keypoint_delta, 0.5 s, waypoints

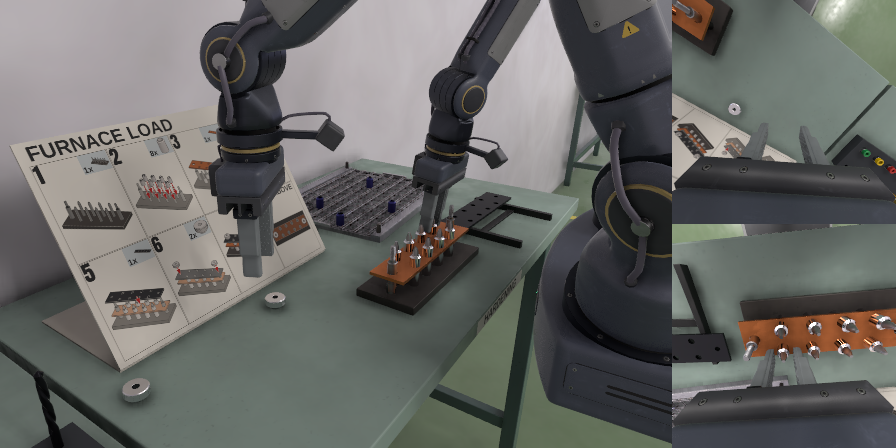R 162 349 835, -11 99 8, -58 0 -82, 26. L -92 272 549, 0 100 0, -13 0 -99, 44. Base. Camera 418, 0 39 92, 100 1 0

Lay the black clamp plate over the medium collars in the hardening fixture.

R503457504499499500501499499 L463514481 B500500500
